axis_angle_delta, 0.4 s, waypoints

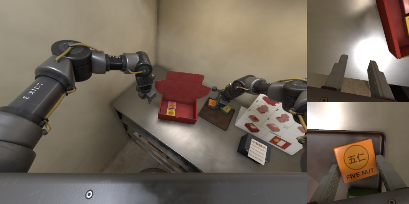R 620 -450 881, 25 7 -97, 90 -38 21, 59. L 564 38 1001, 13 -2 -99, -67 -74 -7, 34. Base. Head 0 54. Camera 123 0 1594, 58 0 -81, 0 -100 0

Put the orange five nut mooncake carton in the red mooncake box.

right position: -0.6 0.2 6.9; rotation: -0.01 -0.01 -1.00 4.5; gripper: 5.1
left position: 0.0 0.0 0.0
base: 0.0 0.0 0.0
head: 0.1 -0.1
